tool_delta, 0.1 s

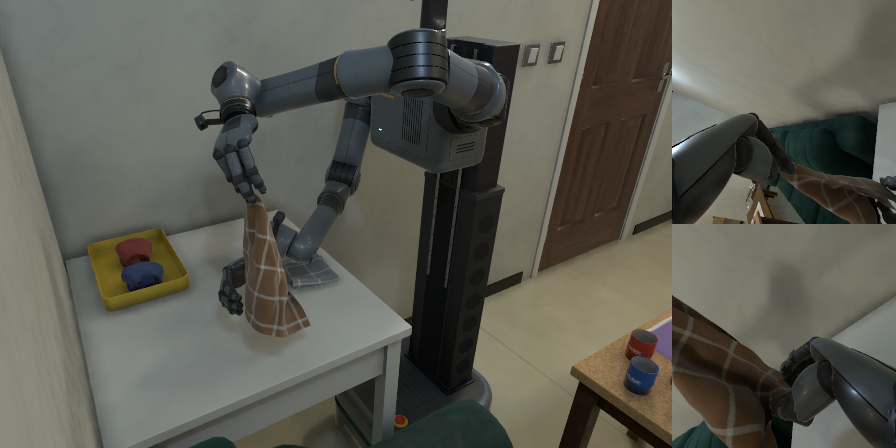R -170 561 782, 33 15 -93, -94 0 -33, 25, tips 17 25 123, 25 68 125, 6 66 125, -14 67 121. L -155 336 776, 34 89 -29, 13 26 96, 0, tips 10 -54 119, 23 -37 120, 6 -60 130, -13 -48 120. Base. Camera 1477, 0 46 89, 100 0 0

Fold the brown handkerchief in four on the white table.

R500500500500500500493t500504500i500496500m500495500r500495500 L500500500500500500501t511476486i499510494m500523488r500500500 B500500500
